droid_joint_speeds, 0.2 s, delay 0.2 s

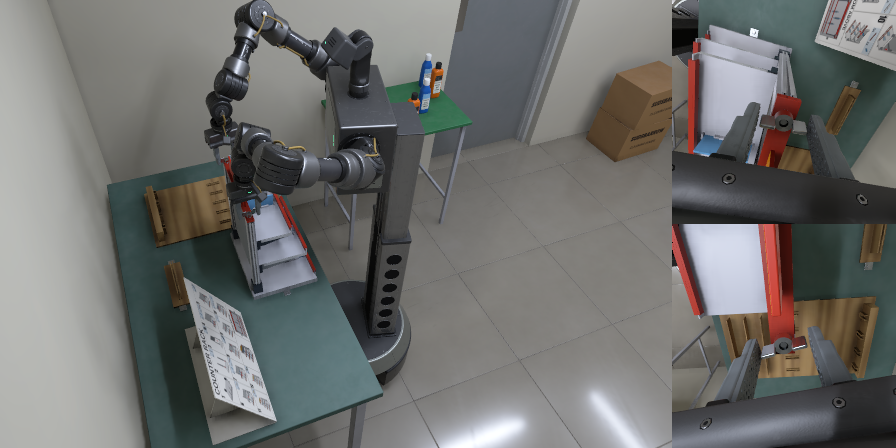R joints 133 -5 -129 100 -41 35 -100, 488 -12 1257, 1 0 -100, 91 42 1, 47. L joints 131 39 -119 132 -67 21 107, 414 258 1255, 2 -1 -100, 95 30 2, 47. Torso joints 926. Base. Camera 320 1462 2428, -10 -69 -72, -99 12 3

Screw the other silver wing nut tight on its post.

[0.09, -0.08, -0.16, 0.02, 0.25, 0.03, -1.93, 0.57, 0.01, 0.01, 0.01, 0.07, 0.01, -0.06, 2.10, 0.57, 0.004, 0.000, 0.000, 0.00]
